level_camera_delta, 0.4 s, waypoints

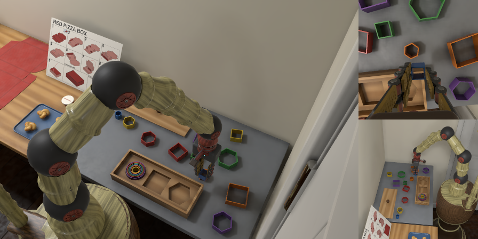R 100 1143 669, 0 100 0, 84 0 -55, 29. Base. Camera 1253, 0 78 63, 100 0 0

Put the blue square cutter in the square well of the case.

R339503503501493501494 B500500500
